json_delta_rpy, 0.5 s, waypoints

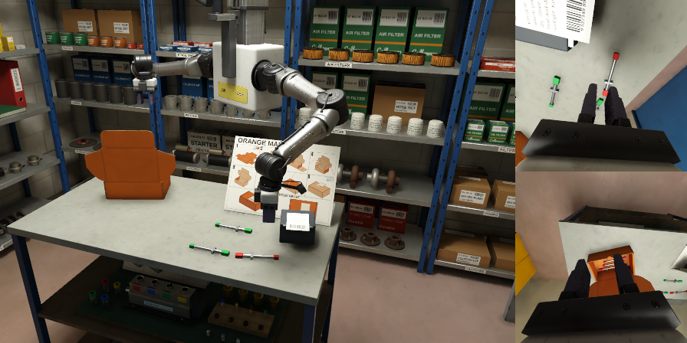R 371 -274 339, 0 0 -100, -71 71 0, 40. L 432 611 137, 0 -1 -100, 71 70 -1, 17. Base. Camera 1208 1398 759, -62 -68 -39, -74 67 2

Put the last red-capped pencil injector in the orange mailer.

{"right": {"position": {"x": -0.2, "y": 0.1, "z": -0.5}, "rotation": {"roll": 0.0, "pitch": 0.1, "yaw": 0.0}}, "left": {"position": {"x": 11.9, "y": 16.7, "z": -6.0}, "rotation": {"roll": 0.3, "pitch": -0.1, "yaw": 0.0}}, "base": {"forward": 0.2, "left": -0.3, "turn_left": 0.0}}
